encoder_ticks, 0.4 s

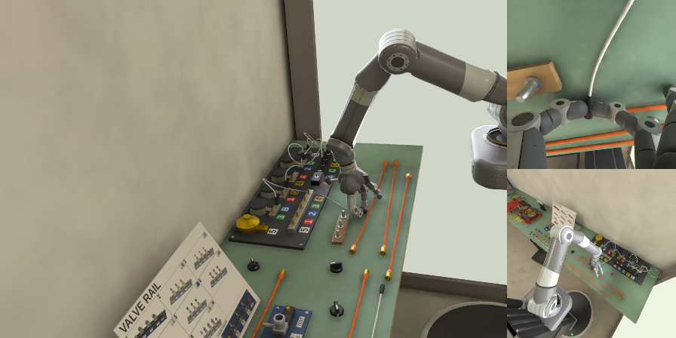R joints -19 54 -22 106 16 45 69, 508 -5 8, -23 -2 -97, -20 -98 7, 4, tips 0 -18 157, 30 111 167, 0 9 160, -30 103 172. Torso joints 879. Base. Camera 272 1548 1019, 33 -82 -46, -94 -32 -12
1837,2664,1796,3259,2229,2565,2832,4,0,-18,157,30,111,167,0,9,160,-30,103,172,879,0,0,2048

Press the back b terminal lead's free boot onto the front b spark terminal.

1827,2591,1773,3301,2219,2570,2831,0,0,-12,155,30,97,175,0,0,156,-30,97,175,879,0,0,2048
